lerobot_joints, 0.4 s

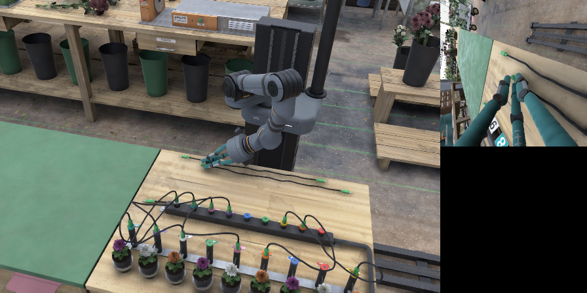R joints 37 -87 55 144 -73 47 38, 346 -162 831, 8 -78 -62, -90 21 -38, 15. Torso joints 733. Base. Camera 1415 286 1861, -73 -27 -63, -36 93 2
{"j1.pos": 36.9, "j2.pos": -87.3, "j3.pos": 55.0, "j4.pos": 144.1, "j5.pos": -73.0, "j6.pos": 46.6, "j7.pos": 38.3, "grip.pos": 12, "t1.pos": 732.7, "forward.pos": 0.0, "left.pos": 0.0, "turn_left.pos": 0.0}

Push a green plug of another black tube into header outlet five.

{"j1.pos": 44.4, "j2.pos": -80.8, "j3.pos": 31.6, "j4.pos": 141.0, "j5.pos": -64.2, "j6.pos": 48.2, "j7.pos": 7.7, "grip.pos": 0, "t1.pos": 731.9, "forward.pos": -0.1, "left.pos": 0.1, "turn_left.pos": 0.0}
